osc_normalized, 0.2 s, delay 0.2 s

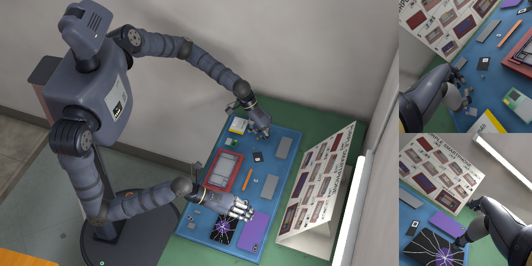R 569 -164 124, 44 6 -90, 90 -1 44, 96, tips 15 -12 123, 21 106 124, 4 106 125, -13 107 122, -28 104 102. L 573 253 35, 0 0 -100, -90 43 0, 4, tips 18 -33 107, 18 -61 108, 7 -44 74, -10 -40 66, -22 -39 59. Camera 719 -955 1548, -20 60 -78, 96 26 -5

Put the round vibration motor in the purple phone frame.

[0.000, 0.000, 0.000, 0.000, 0.000, 0.000, -1.00, 0.000, 0.000, 0.000, 0.000, 0.000, 0.000, 0.000, 0.000, 0.000, 0.000, 0.000, 0.000, 0.000, 0.000, 0.000, -0.004, -0.005, -0.075, 0.007, 0.001, 0.000, 0.91, 0.000, 0.000, 0.000, 0.000, 0.000, 0.000, 0.000, 0.000, 0.000, 0.000, 0.000, 0.000, 0.000, 0.000, 0.000]
